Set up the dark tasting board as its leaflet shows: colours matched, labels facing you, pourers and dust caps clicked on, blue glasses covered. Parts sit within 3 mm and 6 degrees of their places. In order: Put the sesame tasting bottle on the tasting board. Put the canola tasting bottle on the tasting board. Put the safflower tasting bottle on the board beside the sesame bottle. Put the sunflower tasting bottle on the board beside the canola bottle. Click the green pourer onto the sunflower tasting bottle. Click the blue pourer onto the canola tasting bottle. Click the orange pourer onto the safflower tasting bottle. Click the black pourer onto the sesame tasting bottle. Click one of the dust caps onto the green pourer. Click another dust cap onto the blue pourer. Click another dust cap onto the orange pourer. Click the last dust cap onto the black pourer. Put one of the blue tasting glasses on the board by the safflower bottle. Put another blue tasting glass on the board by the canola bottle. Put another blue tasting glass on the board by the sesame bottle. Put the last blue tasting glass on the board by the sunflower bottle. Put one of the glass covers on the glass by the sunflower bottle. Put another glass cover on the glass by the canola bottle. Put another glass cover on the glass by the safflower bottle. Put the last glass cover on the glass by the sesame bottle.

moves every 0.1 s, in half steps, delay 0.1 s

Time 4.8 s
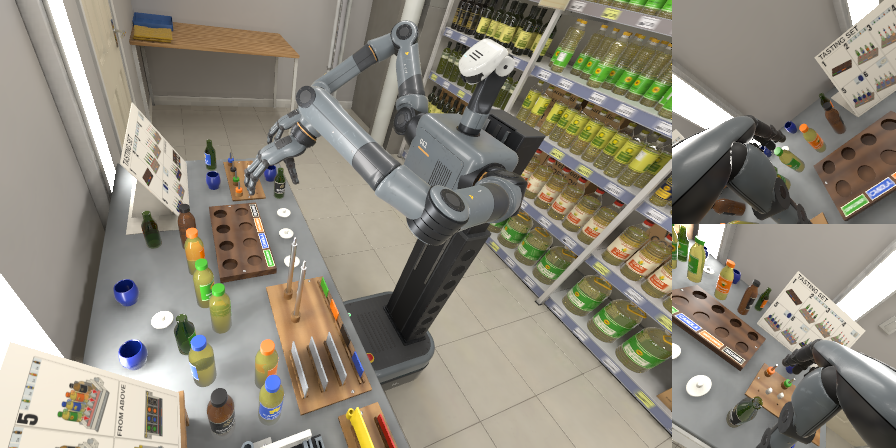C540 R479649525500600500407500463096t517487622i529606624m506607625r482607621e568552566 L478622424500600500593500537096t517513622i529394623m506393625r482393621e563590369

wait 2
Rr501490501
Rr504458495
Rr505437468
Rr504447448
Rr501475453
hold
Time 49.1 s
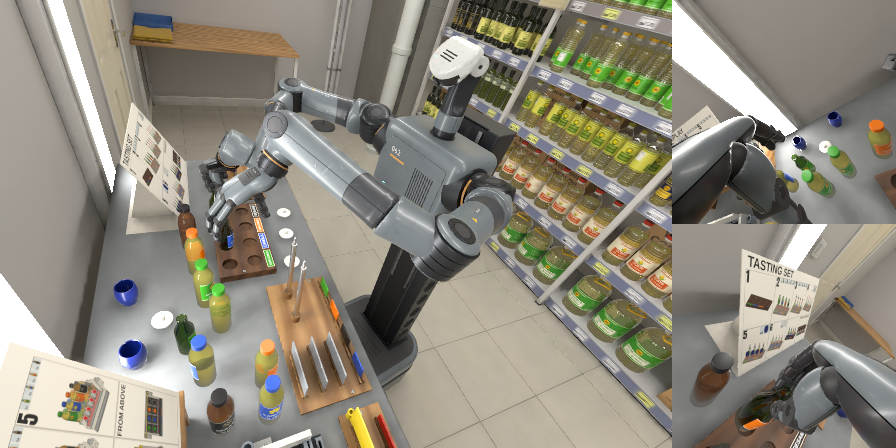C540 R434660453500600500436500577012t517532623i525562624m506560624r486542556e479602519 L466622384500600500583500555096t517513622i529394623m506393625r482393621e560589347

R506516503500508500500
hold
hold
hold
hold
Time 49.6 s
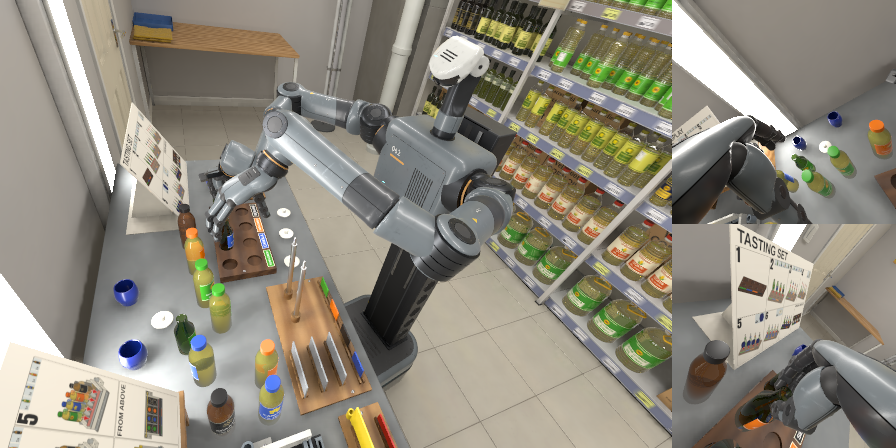C540 R435663453500600500440500580012t517532623i525562624m506560624r486542556e479603519 L466622384500600500583500555096t517513622i529394623m506393625r482393621e560589347

hold
R500496497
hold
R500498500
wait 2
R501502510501494501500
R504506518501490501500
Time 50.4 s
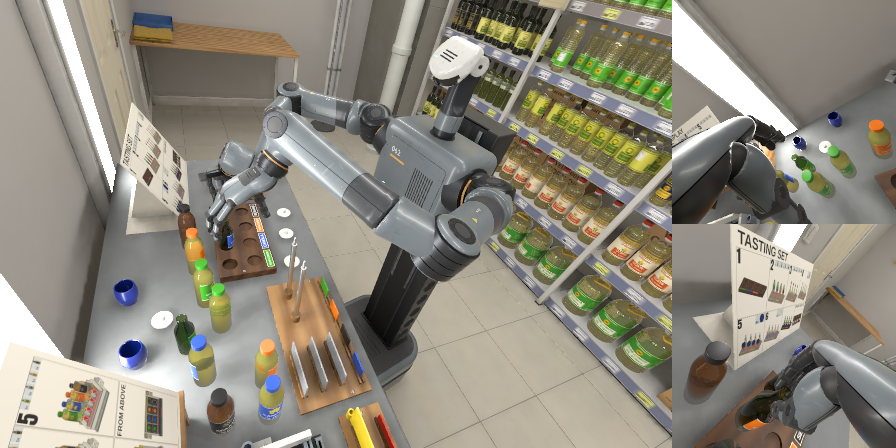C540 R435663453500600500440500580012t517532623i525562624m506560624r486542556e480602519 L466622384500600500583500555096t517513622i529394623m506393625r482393621e560589347

R503512520500492500500
R501514513500494500500e503494511
R501512507
R501510501
R500510500
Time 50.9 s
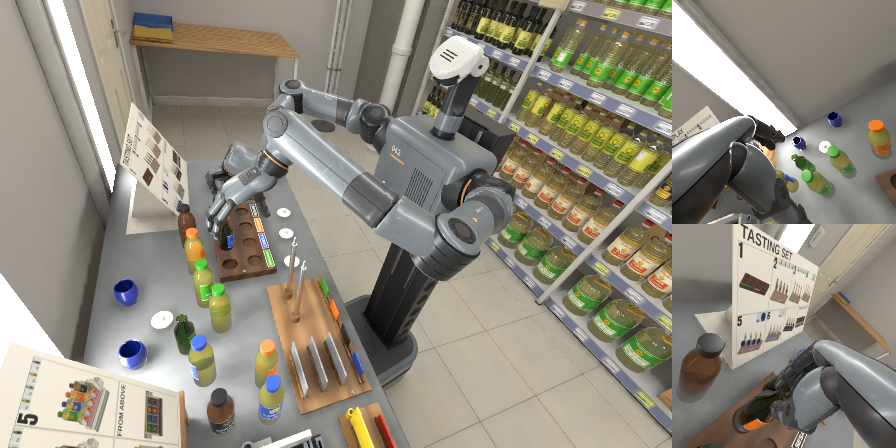C540 R435665457500600501435499576012t517532623i525562624m506560624r486542556e481601522 L466622384500600500583500555096t517513622i529394623m506393625r482393621e560589347

R500508500
R501506501
R501508501
R500508500
R500506500
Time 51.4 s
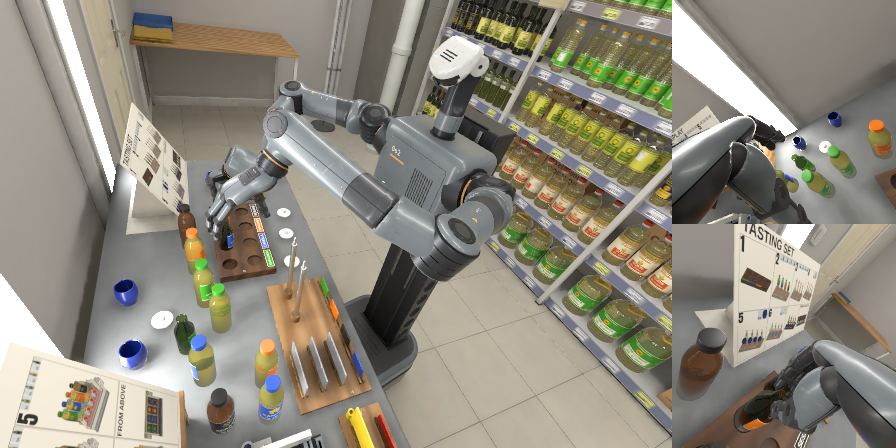C540 R435668457500600501435499576012t517532623i525562624m506560624r486542556e481603522 L466622384500600500583500555096t517513622i529394623m506393625r482393621e560589347

R500502500
hold
hold
R501504499
R501510499t502524491
R500512500
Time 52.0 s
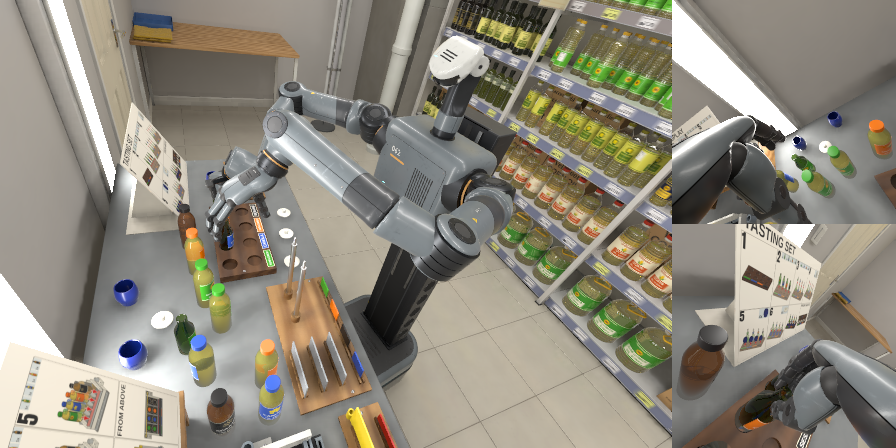C540 R435669457500600501435499576012t517532623i525562624m506560624r486542556e481603522 L466622384500600500583500555096t517513622i529394623m506393625r482393621e560589347

R500508500
R501506501
R501506501
hold
R500502500t502518494i499490497m500490496
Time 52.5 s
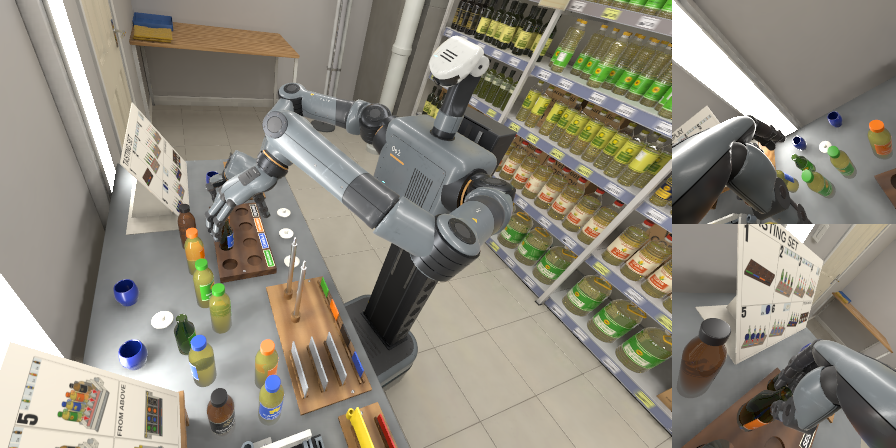C540 R435672457500600501435499576012t516532623i525562624m506560624r486542556e481604522 L466622384500600500583500555096t517513622i529394623m506393625r482393621e560589347

Rt501506498i500497499m500496498
Rt500499500i500501500m500501500
Rt500499500i500501500
Rt500499500i500502500m500502500
Rt500499500i500502500m500503500
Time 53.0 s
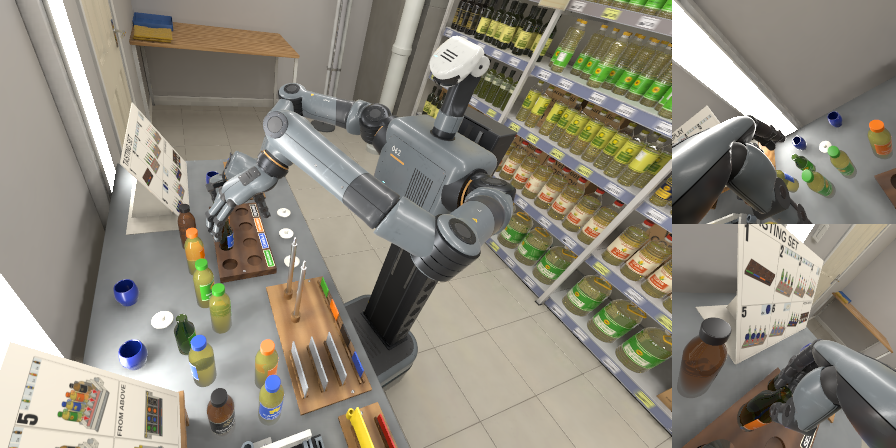C540 R435672457500600501435499576017t517529623i525564625m506562625r486542556e481605522 L466622384500600500583500555096t517513622i529394623m506393625r482393621e560589347

Rt500495500i501506500m500507500r500499502
Rt500494500i501506500m500507500r500499505
Rt500496500i500504500m500505500r500499505
Ri500501500r500499506
Rr500499505
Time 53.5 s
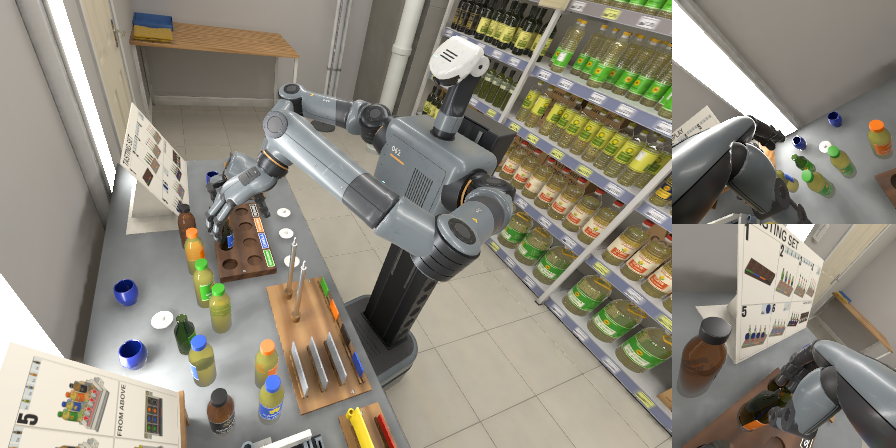C540 R435673457500600501435499576029t517524623i526570625m506569624r487541561e481605522 L466622384500600500583500555096t517513622i529394623m506393625r482393621e560589347

Rr500499504
Rm500499500r500500503
hold
Rr500500501
R501498499 L501498499
R501492499 L508496489500498500500
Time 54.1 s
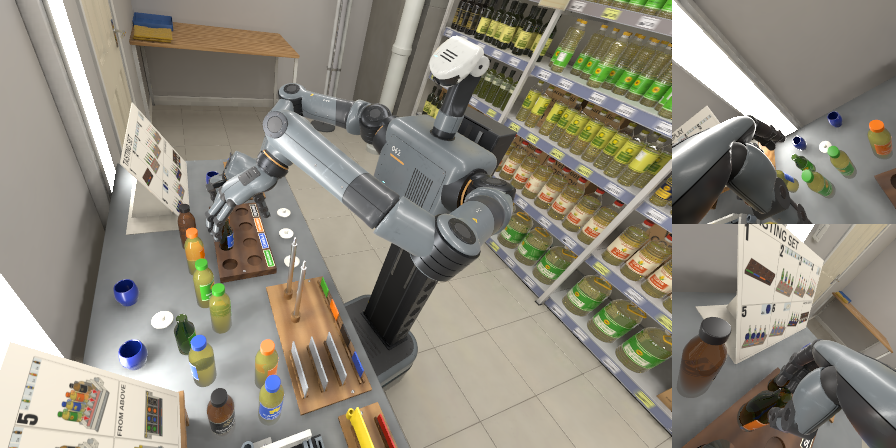C540 R435672457500600501435499576028t517524623i526569625m506569624r487540567e481605522 L466622384500600500583500555096t517513622i529394623m506393625r482393621e560589347

R500482500t500498500i500502500m500502500 L521494476500496500500
R501464499 L538490453500494500500
R501448493500498500500m500502500 L552484436500490500500
R503442480500490500500 L559482426500488500500
R504442462501482499500 L562480423500488500500
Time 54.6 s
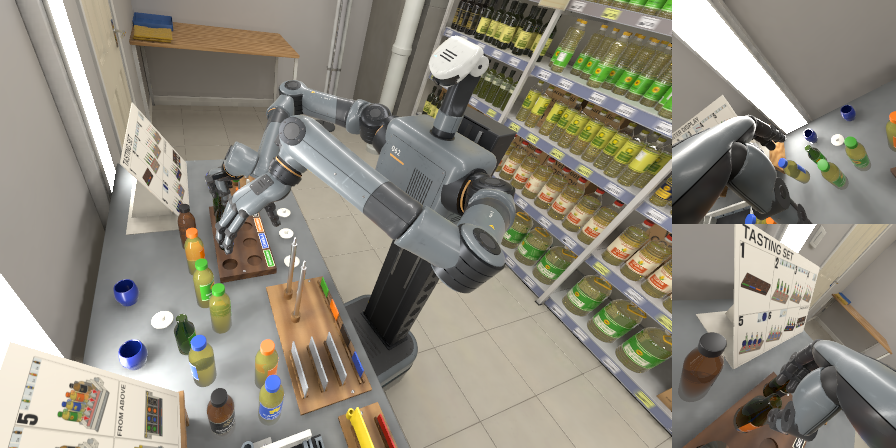C540 R435662455499600501433499574032t516522623i526571625m506571625r487540567e481601522 L477619371500600500579500561096t517513622i529394623m506393625r482393621e572588339

R504446442501474499500e489482475 L562482423501488499500
R503448429500468500500e487482468 L562484423501488499500
R504452422500464500500e487488462 L562486421500488497500e571500477
R505458421500464500500e489492463 L562488421499488499500
R505466424500464500500e490492462 L562488423500488500500
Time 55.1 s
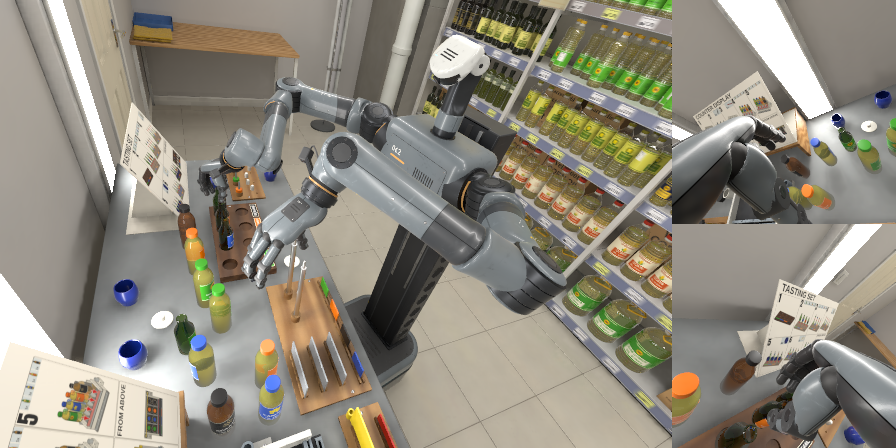C540 R437649436500600501414499551032t516522623i526571625m506571625r487540567e477598513 L494615349500600500572500570096t517513622i529394623m506393625r482393621e592588332

R504472425500464500500 L562488423500488500500
R504478422500464500500 L562490423499488499500
R504482422497464500500 L563494422499488499500
R504488422497464500500 L562496421501488499500
R504492422497464500500 L562496421501486499500
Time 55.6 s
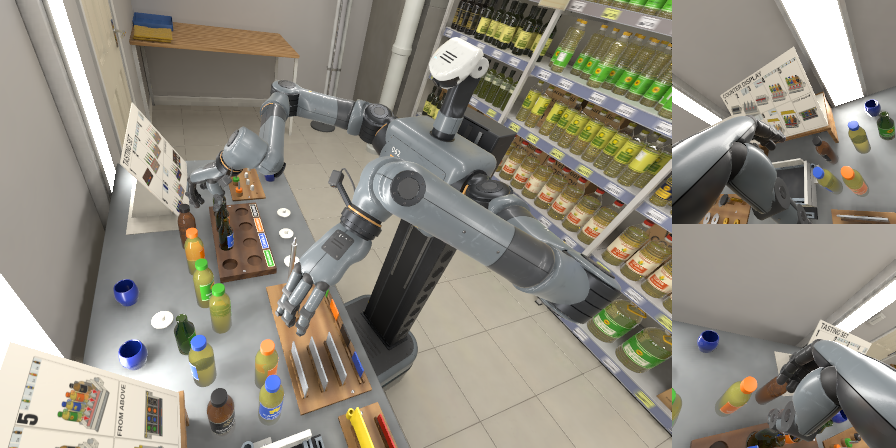C540 R438643416500600501402500520032t516522623i526571625m506571625r487540567e475597501 L511613328500600500564500577096t517513622i529394623m506393625r482393621e613586331

R504498422500464500500 L562498421500486500500
R505500424500464500500e497498460 L562500423500488500500
R505500424497464500500 L559500426500490500500
R504502422497464500500 L553502435500490500500
R503508424499464501500 L539506452499492499500
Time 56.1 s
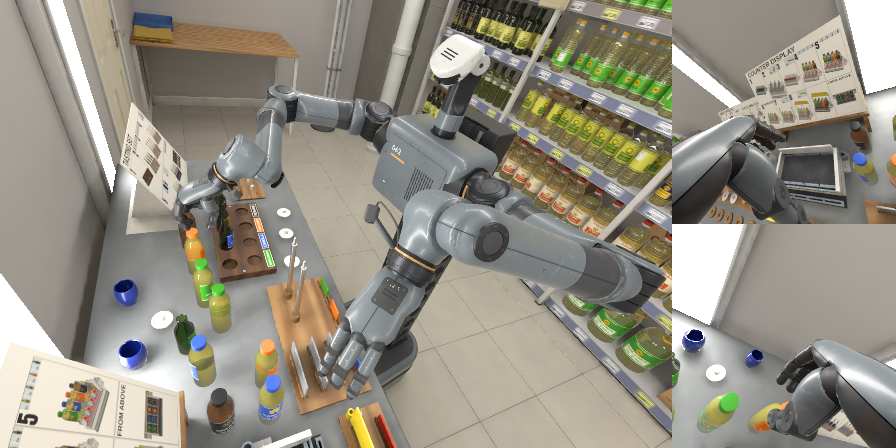C540 R439643394500600501401500486032t516522623i526571625m506571625r487540567e475598489 L527613308500600501555500584096t517513622i529394623m506393625r482393621e629582335

R503508424497464500500 L523504469499494499500
R503512424497464500500 L508504486
R504518422497464500500
R504532422499464501500e511512449
R504544422500464500500e515518445
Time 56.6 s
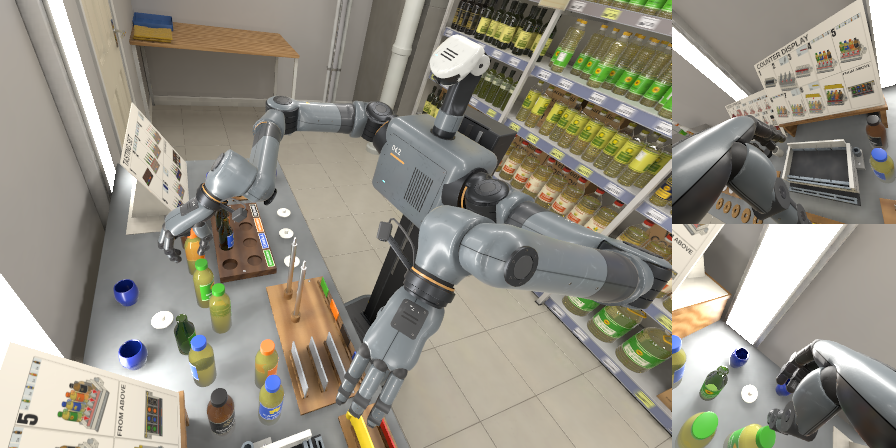C540 R440647373500600501412500453032t516522623i526571625m506571625r487540567e477600475 L530614304501600500553500585096t517513622i529394623m506393625r482393621e631581336

R504550425499466499500e518524445
R504554425497466500500e522528443
R503554435497470500500e524524445
R503552449499476501500
R500542469499486501500
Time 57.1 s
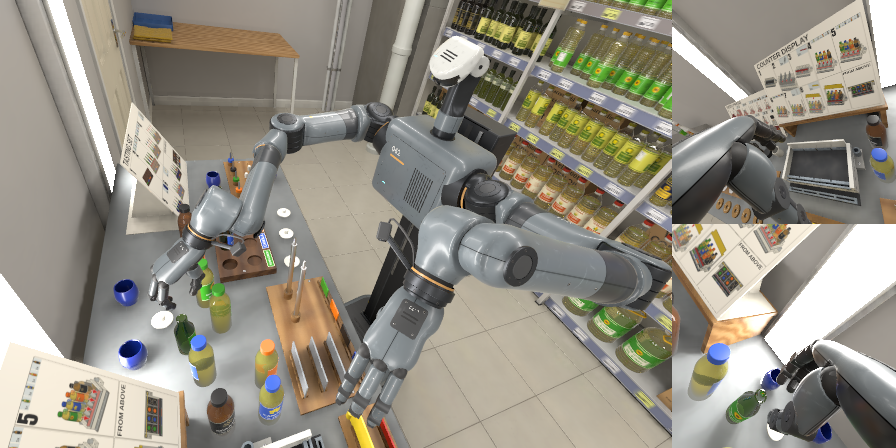C540 R442661355500600501429501430032t516522623i526571625m506571625r487540567e483607460 L530614304501600500553500585096t517513622i529394623m506393625r482393621e631582336

R500534486497494500500 L501498501
R499520499
hold
hold
R500500500500500500500
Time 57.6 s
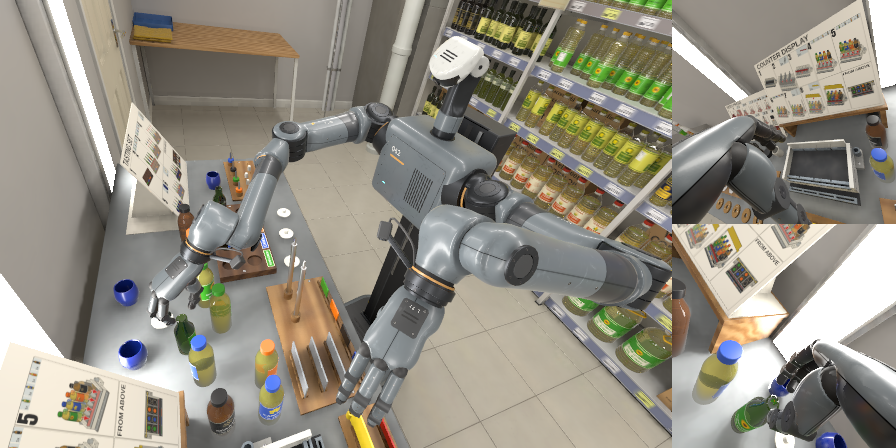C540 R442666353500600500431500428032t516522623i526571625m506571625r487540567e485609458 L530613304501600500553500585096t517513622i529394623m506393625r482393621e631582336

hold
hold
R501504501
R500510503
R500518503
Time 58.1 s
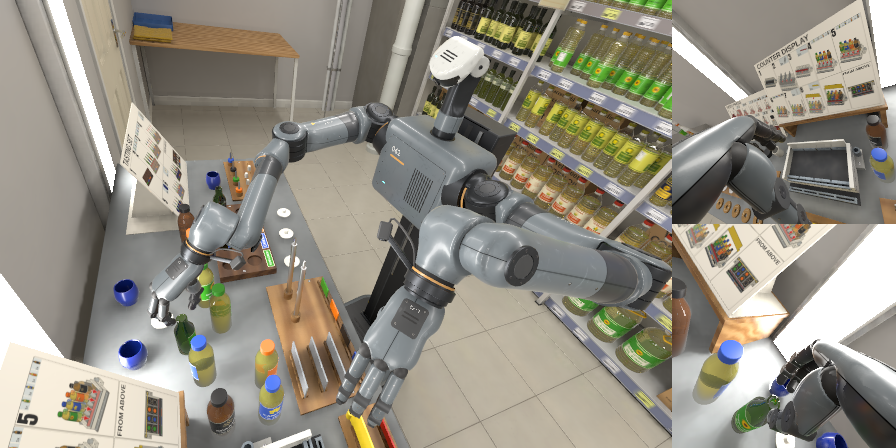C540 R442667353500600500431500428032t516522623i526571625m506571625r487540567e485610458 L531613304501600500553500585096t517513622i529394623m506393625r482393621e631582336

R500522500
R500524500
R500522500
R500518500
R500512500t500502500i500498500m500497500
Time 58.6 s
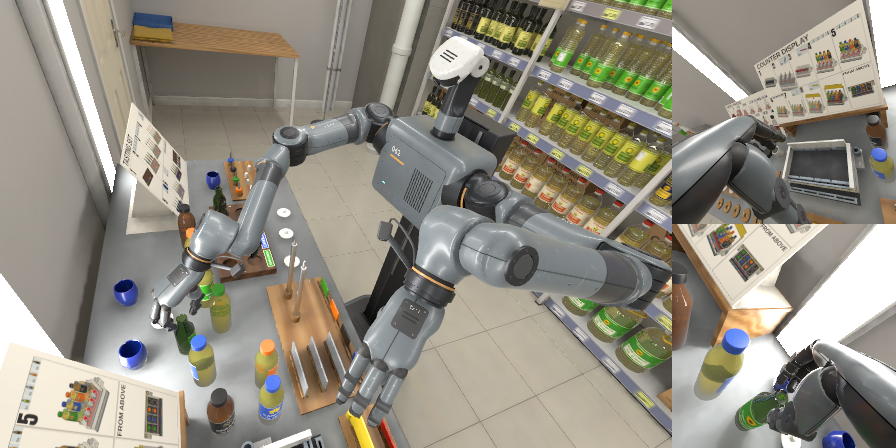C540 R442672353500600500431500428032t516522623i526571625m506571625r487540567e485612458 L531613304501600500553500585096t517513622i529394623m506393625r482393621e631582336

R500508500t500505500i500495500m500495500
R500504500m500495500
Ri500495500m500495500
Rt500503500i500495500m500495500
Rt500503500i500495500m500495500
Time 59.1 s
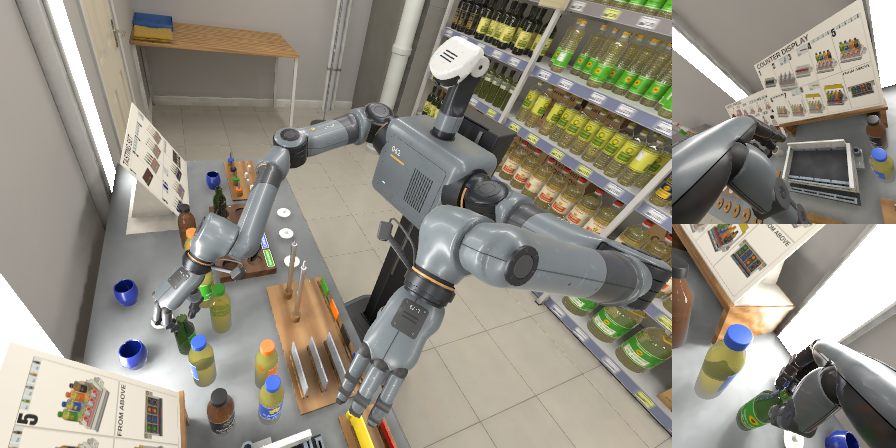C540 R442674353500600500431500428022t517527623i525566625m506565625r487540567e486613457 L531613304501600500553500585096t517513622i529394623m506393625r482393621e631582336

Rt500503500i500495500m500495500
Rt500501500i500495500m500495500
Rt501504499i500498499m500498499
Rt502515496i500494498m500494497r500500498
Rt503525492i499490496m500490495r500500497
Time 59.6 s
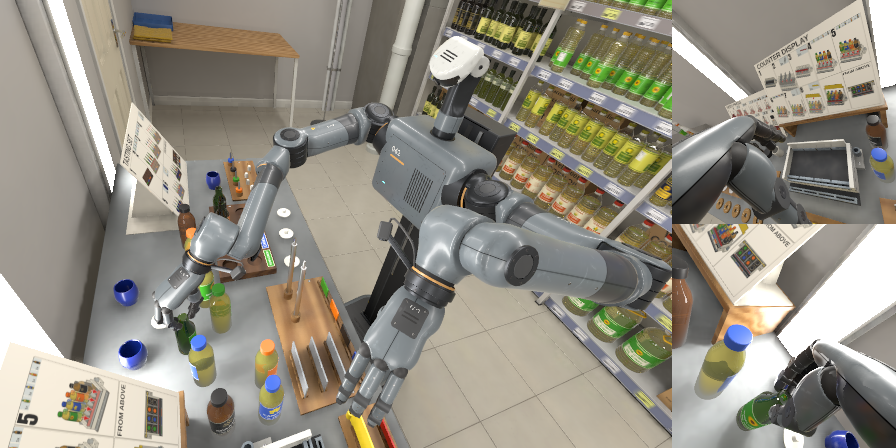C540 R442674353500600500431500428016t517528623i525561625m506560625r487540567e486613457 L531613304500600500553500585096t517513622i529394623m506393625r482393621e631582336

Rt503526490i499488495m500489494
Rt502525491i499486495m500487494r500500497
R501496501r500500497
R501486501
R500468500r500500497
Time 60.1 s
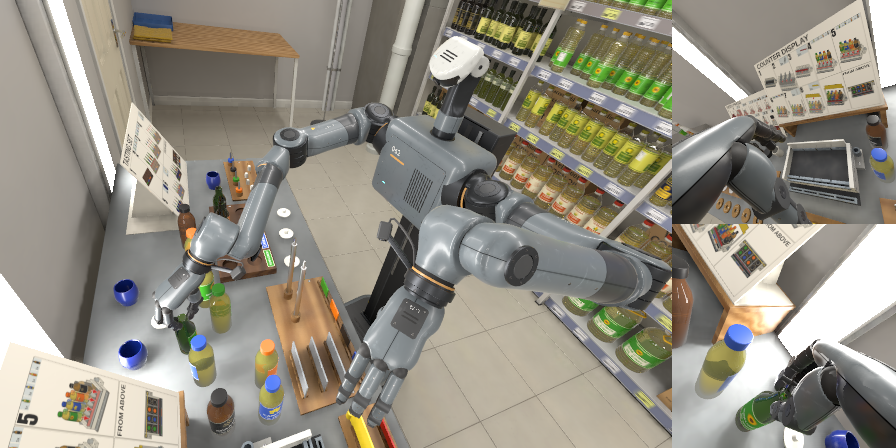C540 R442673353500600500431500428013t517531623i525560624m506560624r487540562e485613458 L530613304501600500553500585096t517513622i529394623m506393625r482393621e631582336

R500440500
R501416501e489456506
R501400501r500501497e490448504
R503394500e494448503
R500394500e497450500
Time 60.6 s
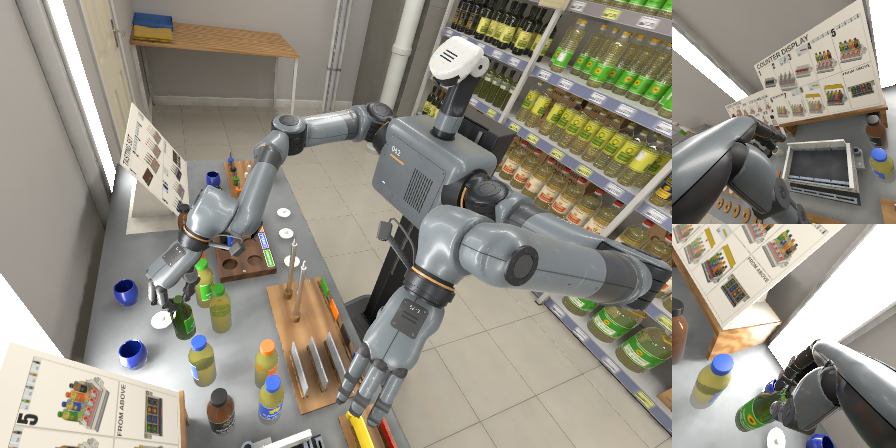C540 R442651353500600500431500428012t517531623i525560624m506560624r487541558e483602459 L531613304501600500553500585096t517513622i529394623m506393625r482393621e631582336

R500394500
R500396500r500501499
R500406500
R503426500
R503454500
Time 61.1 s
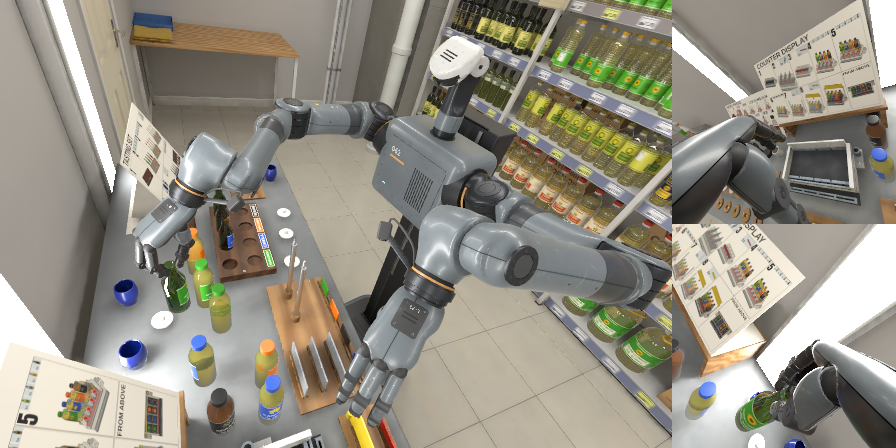C540 R441627353500600500431500428012t517531623i525560624m506560624r486542556e484593458 L531613304501600500553500585096t517513622i529394623m506393625r482393621e631582336

R500478500
R499492501
hold
hold
hold
hold
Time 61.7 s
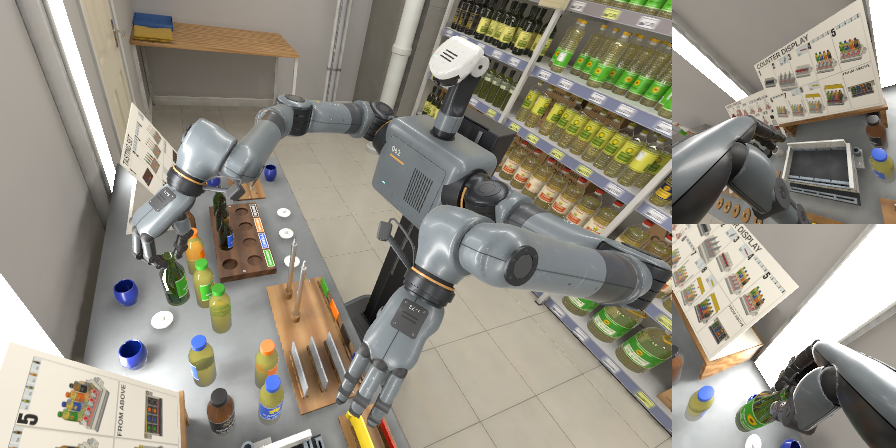C540 R442623353500600500431500428012t517531623i525560624m506560624r486542556e485590457 L531613304501600500553500585096t517513622i529394623m506393625r482393621e631582336

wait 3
R501500501 B500500495
B500500481
L499500501 B500500465
R494500506 B500500458
R493500507 L494498506500500500500 B501500466
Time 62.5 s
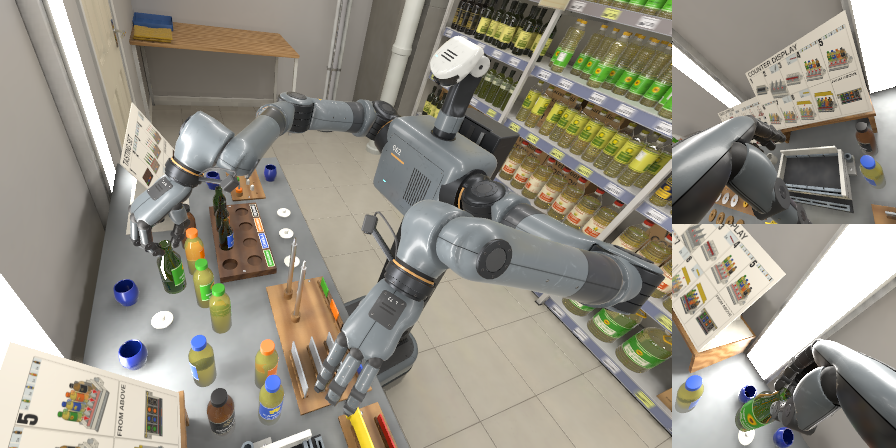C540 R434623366500600500425500434012t517531623i525560624m506560624r486542556e485590467 L518614309500600500560500580096t517513622i529394623m506393625r482393621e621582333

B499500484
R507496493 B489500493
L510500493 B474500490
L514496500 B461500484
R513488513 B455500482
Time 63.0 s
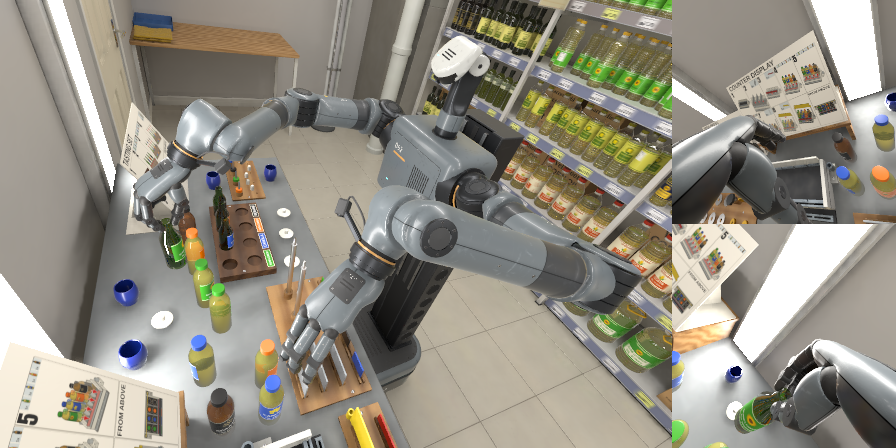C540 R434624381501600501420501440012t516531623i525560624m506560625r486542556e495590479 L514615319501600501566499575096t517513622i529394623m506393625r482393621e620582336

B458500482
B469500486
B486499496
hold
hold
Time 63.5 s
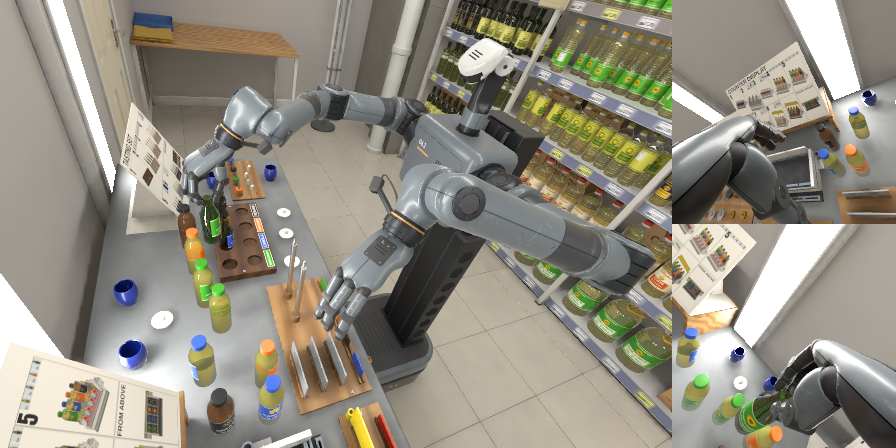C540 R445623395500600500418500443012t516531623i525560624m506560625r486542556e508590489 L523613329500600500568500573096t517513622i529394623m506393625r482393621e627582341

hold
hold
hold
hold
hold
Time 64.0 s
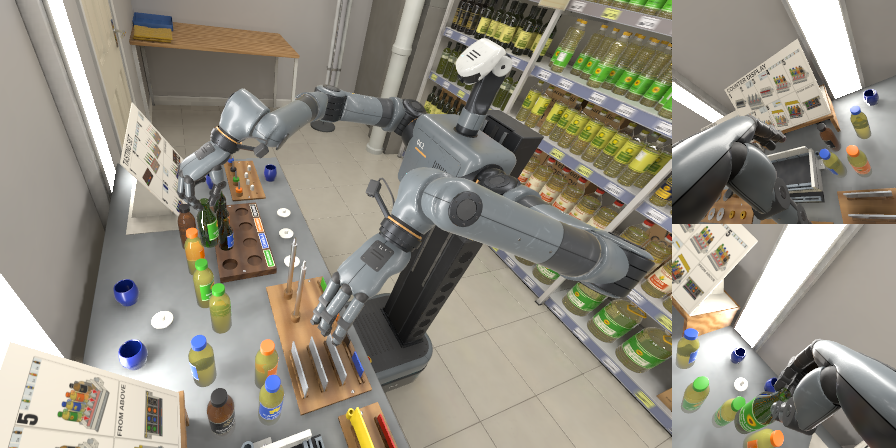C540 R445623396500600500418500443012t516531623i525560624m506560625r486542556e508590489 L522613330500600500569500573096t517513622i529394623m506393625r482393621e627582340

hold
R500500500
R504498504 B500500500
R506506511
R507522518500498500500
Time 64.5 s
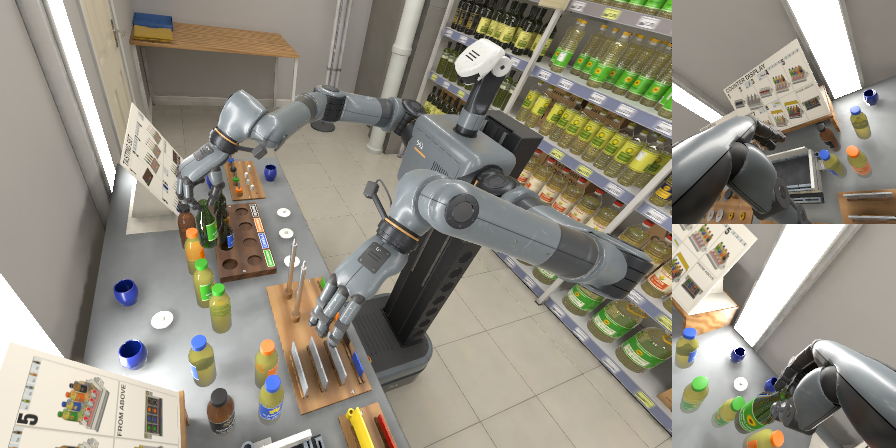C540 R445624396500600500418500443012t516531623i525560624m506560625r486542556e507591490 L522613329500600500569500573096t517513622i529394623m506393625r482393621e626582340

R511546528500496500500
R516564541500496500500
R519572549500494500500
R521576552499494499500
R521576549500494497500e495528562
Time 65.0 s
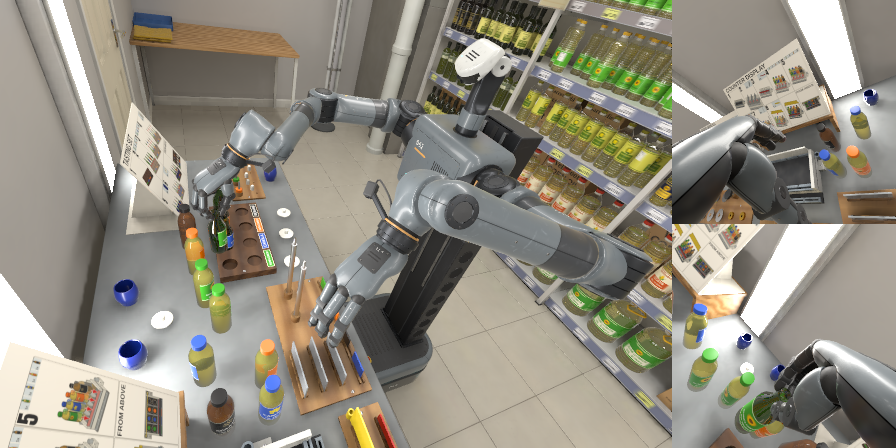C540 R449640407499600499420499440012t516531623i525560624m506560625r486542556e504600506 L521613329500600500569500573096t517513622i529394623m506393625r482393621e626582340

R520578545501494499500
R517576542
R517572540500496500500
R513554530
R507534518500498497500
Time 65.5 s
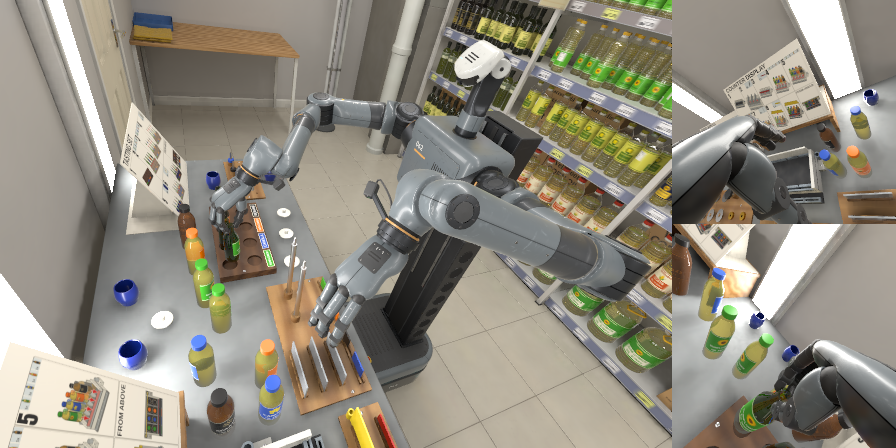C540 R453659417499600500423499437012t516531623i525560624m506560625r486542556e504606518 L521613329500600500569500573096t517513622i529394623m506393625r482393621e626583340

R504516507501498499500
hold
R500498500500500500500
R500498500
R499498501
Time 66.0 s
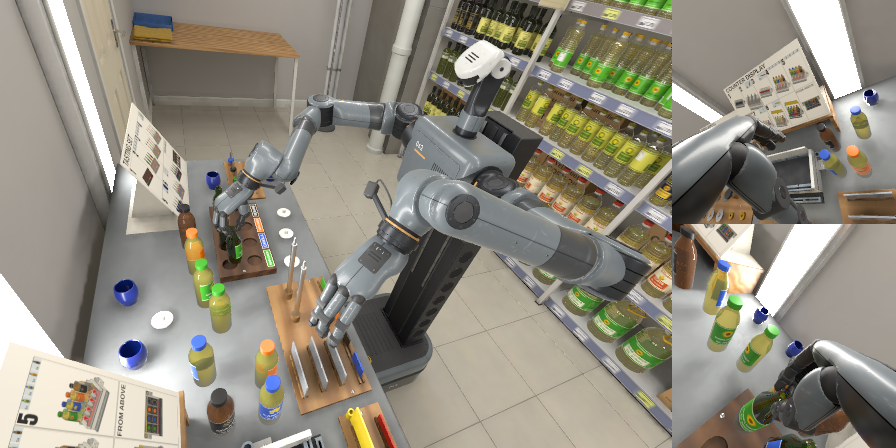C540 R454662418500600500423500436012t516531623i525560624m506560625r486542556e504608520 L521614329500600500569500573096t517513622i529394623m506393625r482393621e626583340

R492502500499496501500
R484506499497494503500
R484512499497494503500
R487514499
R494512500
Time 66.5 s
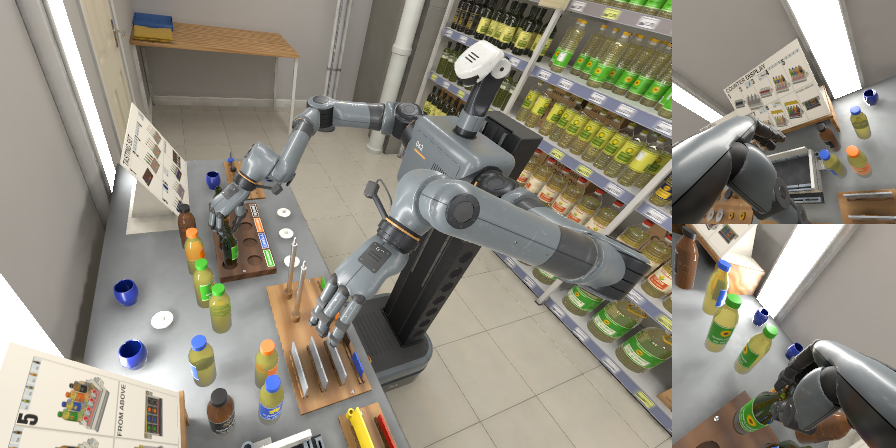C540 R450664418499600499426498433012t516531623i525560624m506560625r486542556e504610520 L521614329500600500569500573096t517513622i529394623m506393625r482393621e626583340

R500510500
R501508499
R500508500
R500508500
R501508501
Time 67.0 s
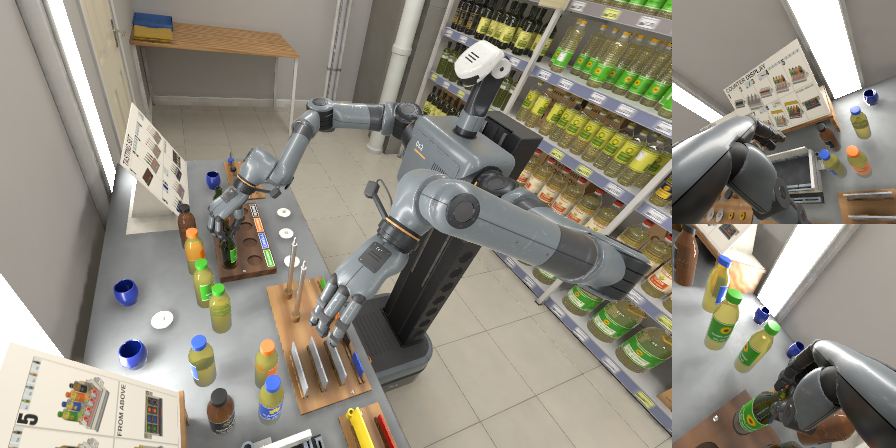C540 R450667418499600498426498433012t516531623i525560624m506560625r486542556e505611519 L521613329500600500569500573096t517513622i529394623m506393625r482393621e626583340

R501508501
R501508501
R500504500
hold
Rt504525491i499488496r500501500
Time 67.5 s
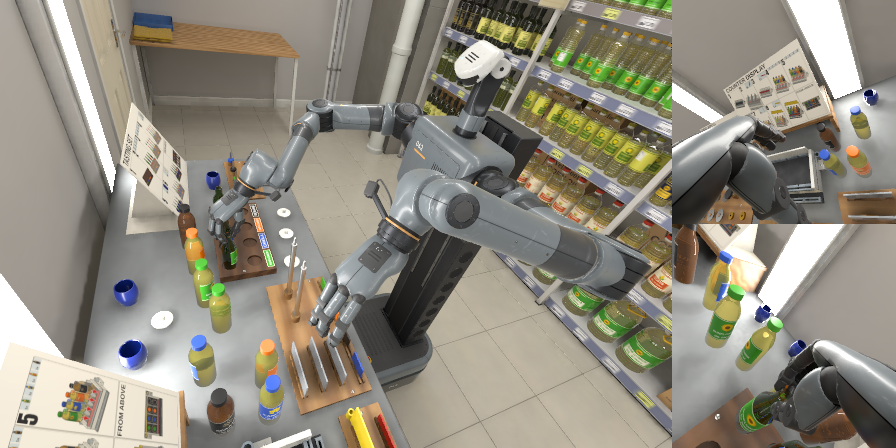C540 R450669418499600498426498433012t516531623i525560624m506560625r486542556e505612519 L521613329500600500569500573096t517513622i529394623m506393625r482393621e626583340

hold
hold
R500502500
R500508500t504524491i499487495m500486493
R501512501
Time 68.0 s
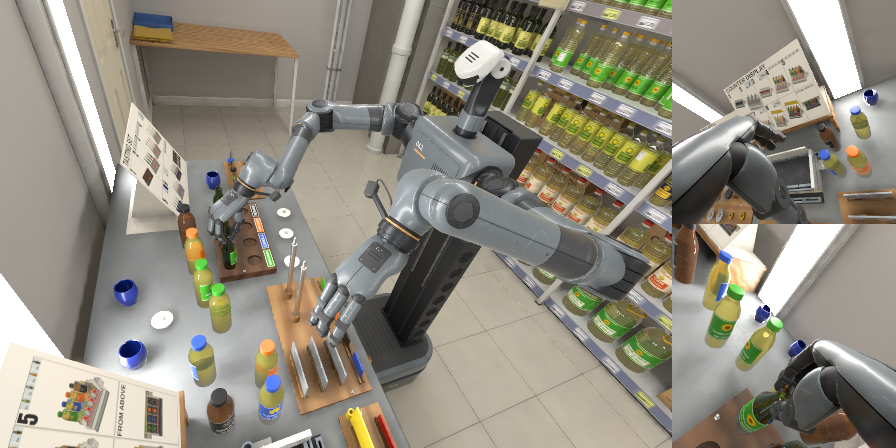C540 R450669418499600498426498433012t517532623i525561625m506560625r486543556e505612519 L521613329500600500569500573096t517513622i529394623m506393625r482393621e626583340

R501510501
R500508500
R500504500
R500502500
R501502501t502518494i499490497m500490495
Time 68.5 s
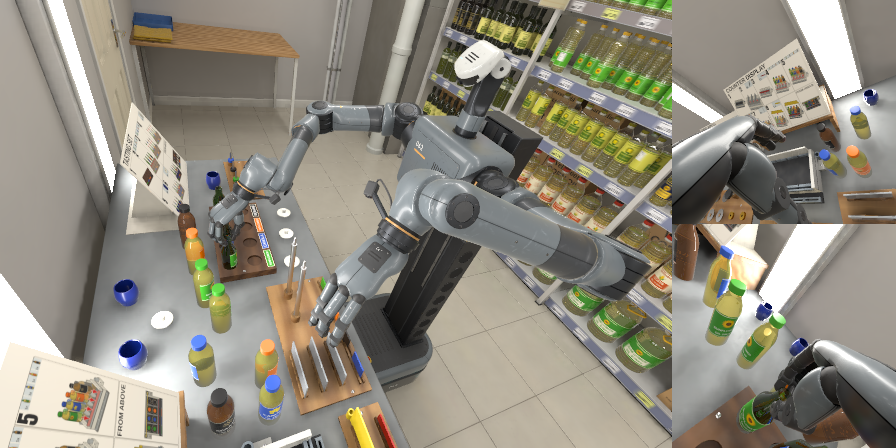C540 R450671418499600498426498433012t517532623i525561624m506560625r486543556e505613519 L521613329500600500569500573096t517513622i529394623m506393625r482393621e626583340

Rt501506498i500497499m500496498
R500502500t500499500i500501500m500501500
Rt500499500i500501500m500502500
Rt500499500i500502500m500502500
Rt500498500i500502500m500503500
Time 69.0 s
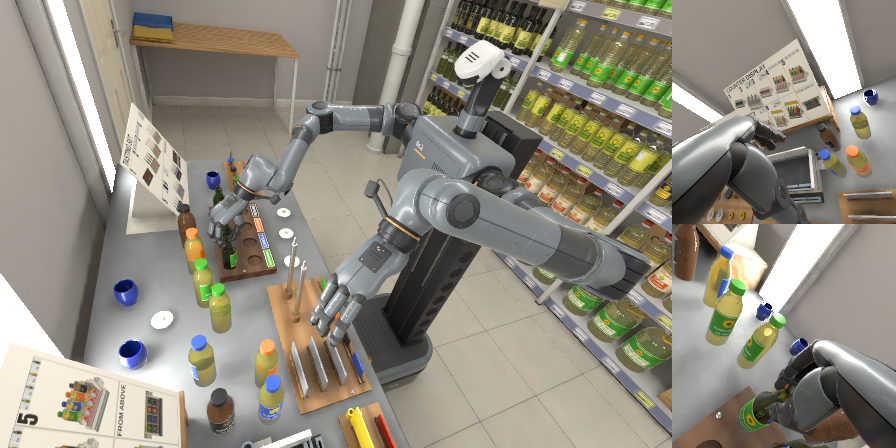C540 R450672418499600498426498433017t517529623i525562625m506562625r486543556e505614519 L521613329500600500569500573096t517513622i529394623m506393625r482393621e626583340

Rt500495500i501506500m500507500r500499502
Rt500494500i501507500m500508500r500499505
Rt500496500i500505500m500505500r500499505
Rt500499500r500499505
Rr500499505
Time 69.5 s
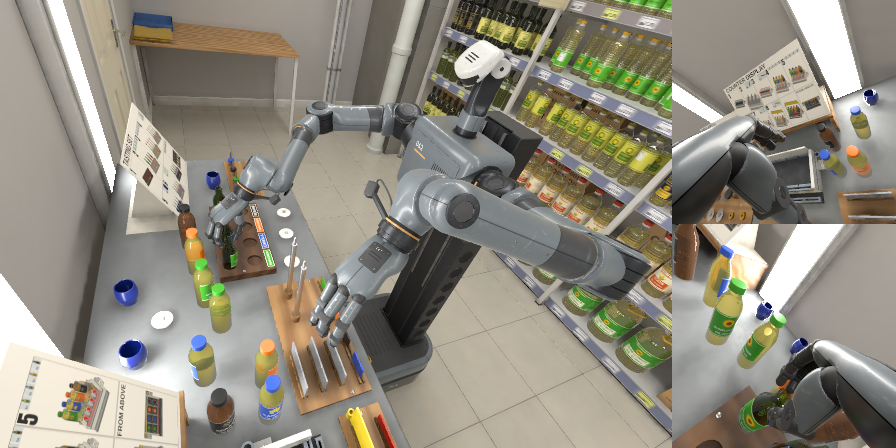C540 R450672418499600498426498433029t517524623i526569625m506570625r487542561e505614519 L521613329500600500569500573096t517513622i529394623m506393625r482393621e626583340

Rr500499504
Rr500499503
Rr500499502
hold
R501498501
R501492501
R500482500t500497500i500503500m500503500
